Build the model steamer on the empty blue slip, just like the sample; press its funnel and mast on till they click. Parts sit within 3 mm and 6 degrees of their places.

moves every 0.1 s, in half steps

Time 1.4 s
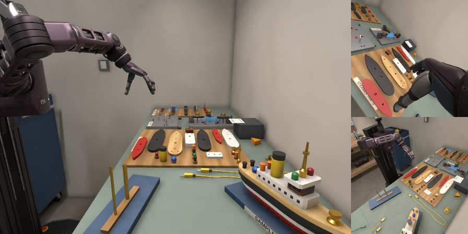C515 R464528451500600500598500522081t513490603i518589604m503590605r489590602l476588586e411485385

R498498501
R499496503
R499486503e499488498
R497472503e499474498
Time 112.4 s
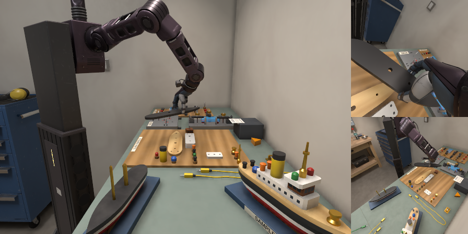C515 R505553482494600499457498590053t513508605i520574605m505574605r492535547l482535543e481462441

R532468503499542502500
R532468503499542502500
R532468503500540500500
R531470501500540500500
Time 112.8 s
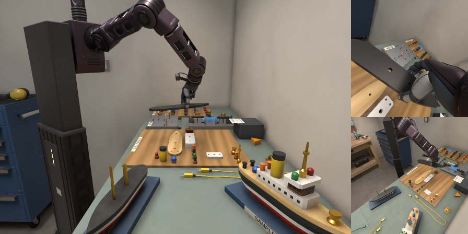C515 R512547482493600501485498599053t513508605i520574605m505574605r492535547l482535543e478458439

R527472499500540500500
R524476496500540500500
R519480493500538500500
R513484489499538502500
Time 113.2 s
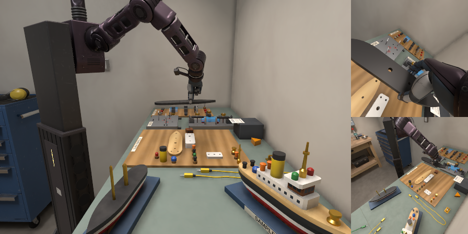C515 R517542481493600503513498599053t513508605i520574605m505574605r492535547l482535543e475454438

R509488484499538502500
R503492482500536500500t501530494m500485498r499501500
R502494480500534500500
R498496479500534500500
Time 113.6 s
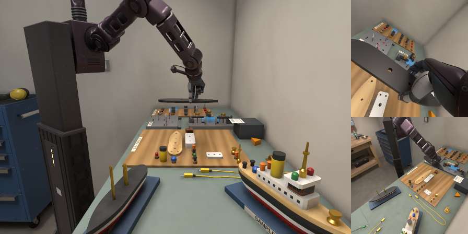C515 R519541478493600504537498593053t512508605i520574606m505574605r491536547l482535543e472450436

R498498477500534500500
R496500478501534502500
R496500476501534502500
R495502476500534500500
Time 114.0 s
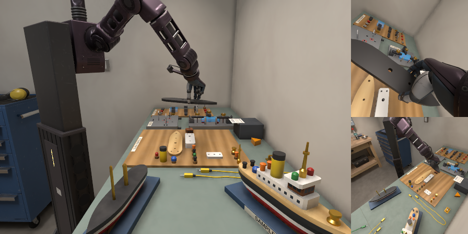C515 R518541472494600507558498581053t512508605i520574606m505574605r491536547l482535543e468448434

R495500476500534500500
R494500477500534500500
R496500478500534500500
R496500476500534500500
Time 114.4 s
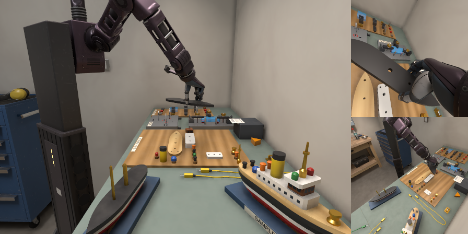C515 R518541467496600508576498565053t512508605i520574606m505574605r491536547l482535543e463448431

R496500476499534502500
R496500476499534502500
R496502478500534500500
R496500478500534500500
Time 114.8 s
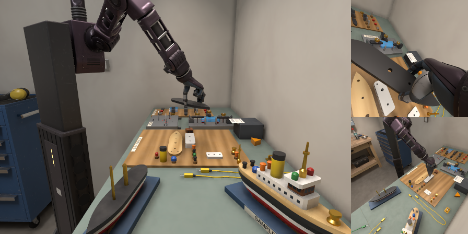C515 R517541462497600509589499546053t512508605i520574606m505574605r491536547l482535543e459447429

R495500476500536500500
R496500478502534501500
R496500478502534501500t503529494
R496500476500534500500
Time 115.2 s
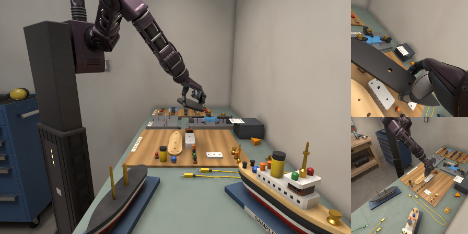C515 R517542457499599511597498523053t512508605i520574606m505574605r491536547l482535543e455448426

R496500476500534500500e491502495
R496500478500534500500
R496500478500534500500
R496500478500534500500
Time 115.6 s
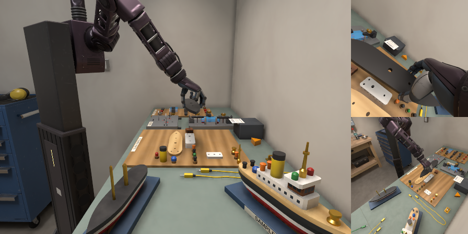C515 R516542452502599511600498499053t512508605i520574606m505574605r491536547l482535543e453449425

R496500478500534500500
R495500482500530500500
R498500487500522500500
R498500491500514500500
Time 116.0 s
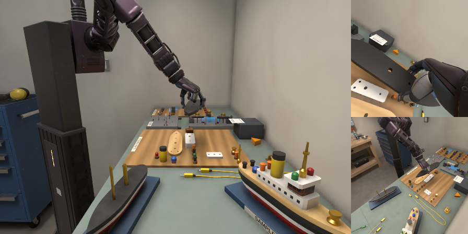C515 R515542447504599510598498479053t512508605i520574606m505574605r491536547l482535543e451450424

hold
R499500502500502500500
hold
R499498504
Rt504530494
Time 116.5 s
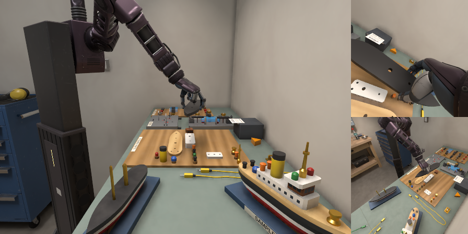C515 R515542447504599511597499476053t512508605i520574606m505574605r491536547l482535543e451450424

B496499500
B489498500
B482497500
B475495500
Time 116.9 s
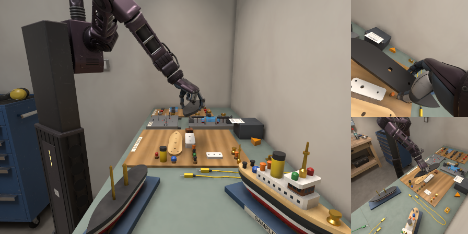C515 R514542444504599510597499476053t514508605i520574606m505573605r491536547l482535543e449450420

B467494500
B460493500
B455492500
Rt501530494 B451490500
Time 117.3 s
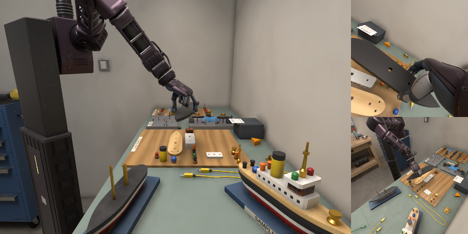C515 R506542428504599510597499476053t514508605i520574606m505573605r491536547l482535543e442450405

B446490500
B443489500
B439489500
B437488500
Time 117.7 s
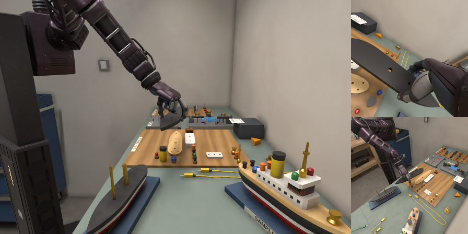C515 R495542406504599510597499476053t513508605i520574606m505573605r491536547l482535543e430450383

B436488500
B437488500
B437488500
B439489500
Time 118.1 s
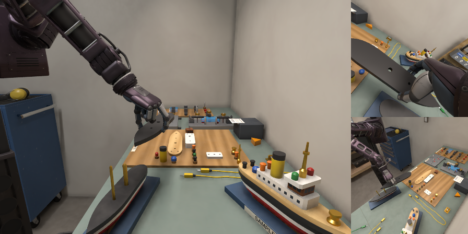C515 R481542380504599511597499476053t513508605i520574606m505573605r491536547l482535543e417450357

B441489500
B445490500
B449490500
B454491500
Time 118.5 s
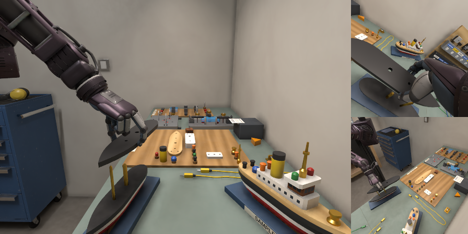C515 R470542358504599511597499476053t513508605i520574606m505573605r491536547l482535543e406450335

Rt500530494 B459492500
B465494500
B473495500
B480496500
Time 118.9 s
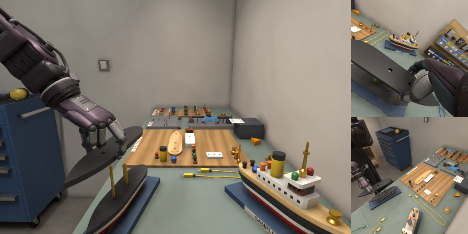C515 R463542344504599511597499476053t511508605i520574606m505574605r491536547l482535543e399450321

B487498500
hold
Rt503529494
hold
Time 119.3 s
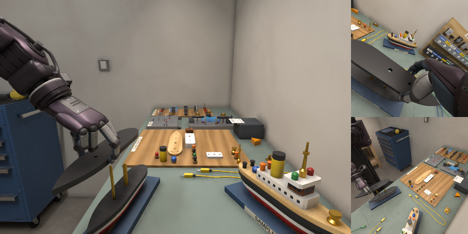C515 R461542341504599511597499476053t511508605i520574606m505574605r491536547l482535543e398450318

hold
hold
hold
hold
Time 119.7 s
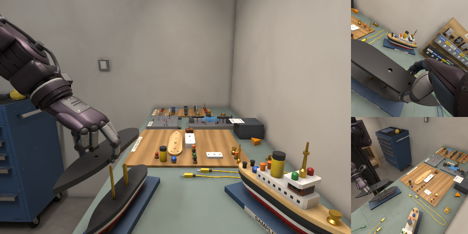C515 R462542341504599511597499476053t512508605i520574606m505574605r491536547l482535543e397450318

hold
hold
R510500507t504530494
R523504509
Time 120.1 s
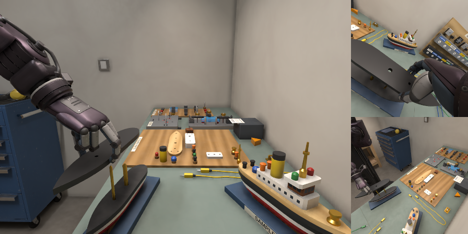C515 R462542341504599511597499476053t512508605i520574606m505574605r491536547l482535543e398450318

R534506512
R540506513
R534506514
R524504511
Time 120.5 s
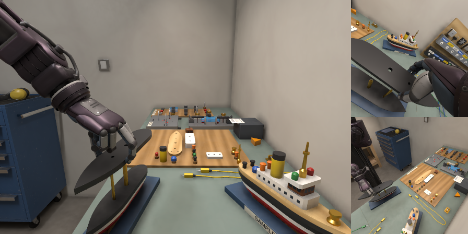C515 R469544343504599511597499476053t513508605i520574606m505574605r491536547l482535543e404452321

R512500508
hold
hold
hold
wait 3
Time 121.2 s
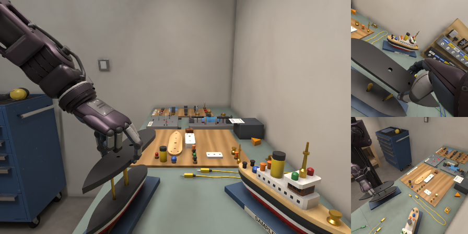C515 R471544344504599510597499476053t513508605i520574606m505574605r491536547l482535543e406452321

R488504511
R477508523
R470512531t501530494
R470512531499500502500
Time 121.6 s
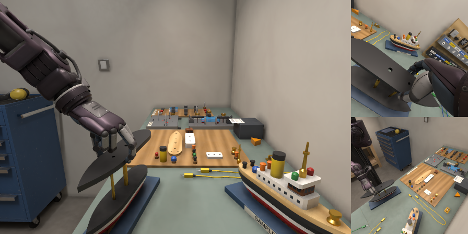C515 R467546348504599510597499476053t513508605i520574606m505574605r491536547l482535543e405454320

R478516525
R488518513
R496514505
R499508502
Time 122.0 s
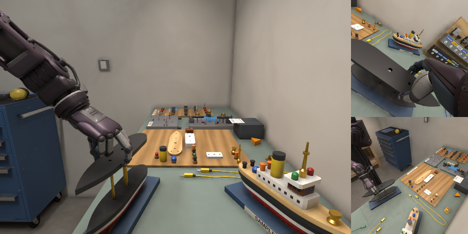C515 R465549350503599510597499476053t512508605i520574606m505574605r491536547l482535543e405457320

R499504504
R496504505
R497502503
R498502499
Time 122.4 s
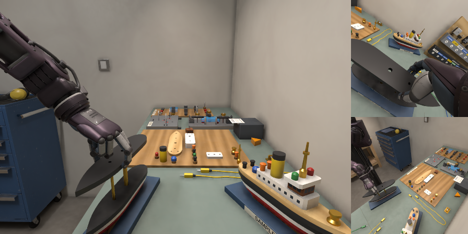C515 R465550350503599510597499476053t512508605i520574606m505574605r491536547l482535543e406457320

R500502500
R504502501
R501500504
R499500504
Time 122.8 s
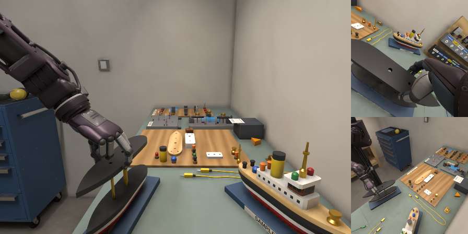C515 R465550350503599510597499476053t512508605i520574606m505574605r491536547l482535543e406458320

hold
hold
hold
R499506504493500502500
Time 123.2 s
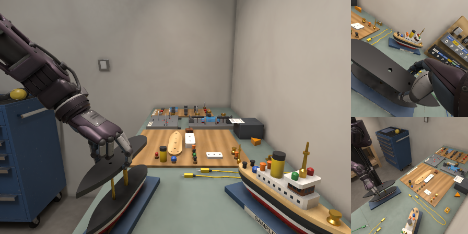C515 R465551350503599510597499476053t512508605i520574606m505574605r491536547l482535543e406458320

R498514506487500502500
R500522506484500504500
R500526506487498502500
R499532504
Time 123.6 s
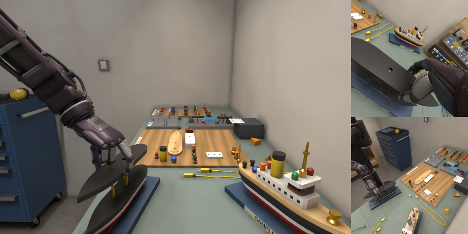C515 R465555350501600501597499477053t512508605i520574606m505574605r491536547l482535543e411460322

R499536504
R499544502
R499548504502500501500
R498544501507500498500
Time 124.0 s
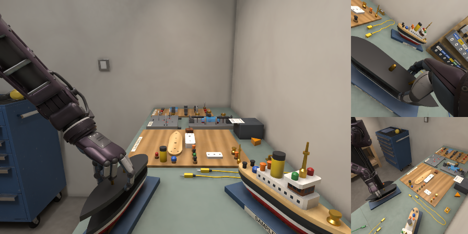C515 R465564350501600502597499477053t512508605i520574606m505574605r491536547l482535543e415465324

R498536501513500498500
R498524499513500498500
R498516501511500497500
R498508501
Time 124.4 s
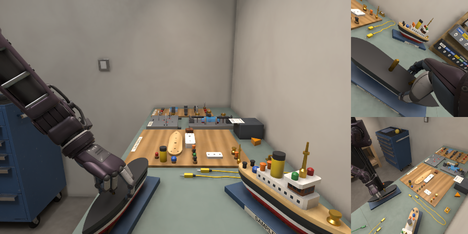C515 R465569350503599510597499476053t512508605i520574606m505574605r491536547l482535543e416469324

hold
hold
hold
Rt501515499i499492500m500492500
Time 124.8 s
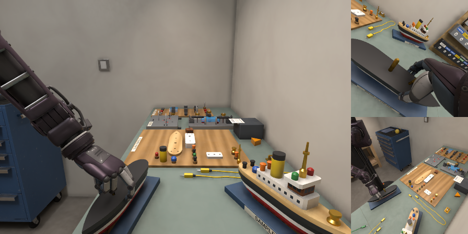C515 R465569350503599510597499476053t512508605i520574606m505574605r491536547l482535543e416470324

Rt501500500i500500501m500499500
Rt500498500i500502500m500502500
Rt500496500i500504500m500504500
Rt500490499i500508499m500508499r500500501l500500501
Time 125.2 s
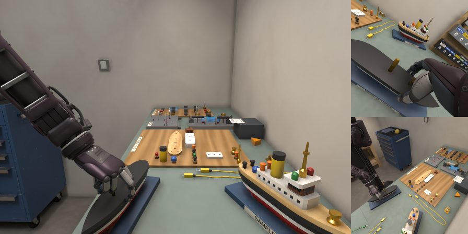C515 R465569350503599510597499476060t513504605i520577606m505577606r491536547l482535543e416470324

Ri500508500m500508500r500497503l501498502
Rt500495500i500502500m500502500r500498505l501498504
Rt500500501i500497500r500499503l500499503
R499492502m500497500r500500502l500500502
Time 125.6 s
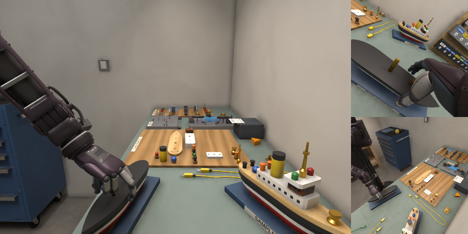C515 R465569350503599510597499476070t513498605i520580606m505581606r491534551l482533546e415470324

R499478502t500502500r500500502l500501503
R499464504
R499456504r500500502
R501444517r500500502l500500501
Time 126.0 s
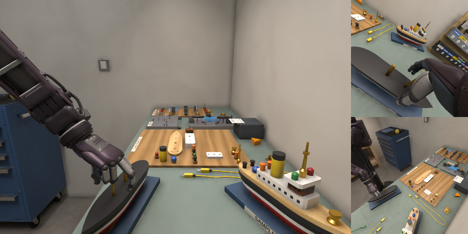C515 R465562350503599510597499476068t513499605i520579606m505580606r491534553l482534549e413466323

R504432537498498499500
R508438565498496499500r500500502
R511464591498494501500
R515490608496492501500
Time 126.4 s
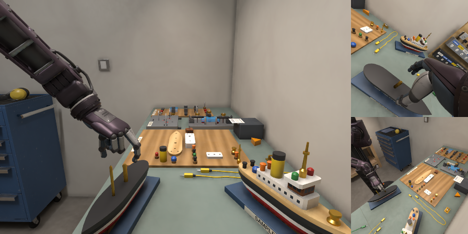C515 R466552364503600509598499479068t513499604i520579606m505580606r491534556l482534549e414461324

R516510613496492501500
R515516615496492499500
R513518614496492499500
R513518614496492499500
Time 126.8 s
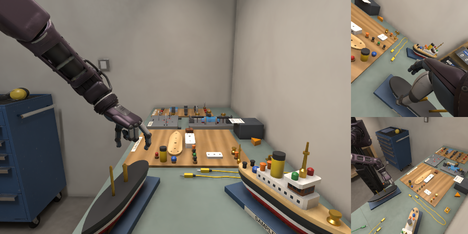C515 R470555386502600506599498485068t513499604i520579606m505580606r491534556l482534549e426470334

R512518612496492501500
R514518612496492501500
R514518610496494499500
R512518610496494499500
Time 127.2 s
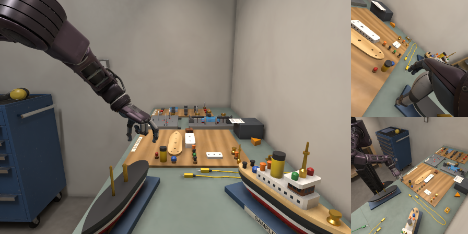C515 R473559408502600503599498490068t513499604i520579606m505580606r491534556l482534549e437481349

R512518610496492499500
R511520605498492499500
R513522601498494499500e522536590
R511526599498496499500e517532592
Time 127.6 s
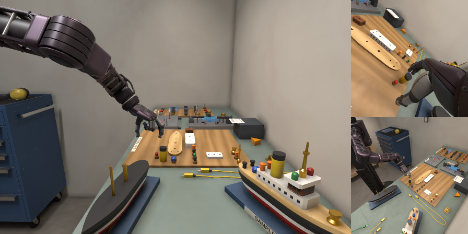C515 R476564429502600501600499494068t513499604i520579606m505580606r491534556l482534549e443490366

R511528593498496499500
R507526577
R504520557
R503512534
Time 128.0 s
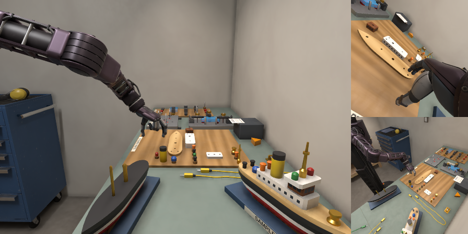C515 R477569443501600500600499496068t513499604i520579606m505580606r491534556l482534549e444496382

R500504515
hold
hold
hold
hold
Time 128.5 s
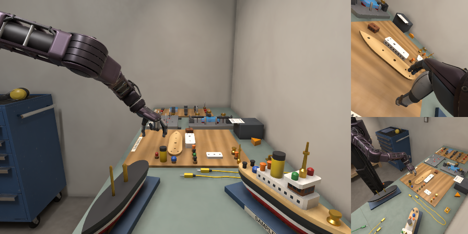C515 R477569444502600500600498496068t513499604i520579606m505580606r491534556l482534549e444497384

R497498497
hold
hold
hold
B501499500
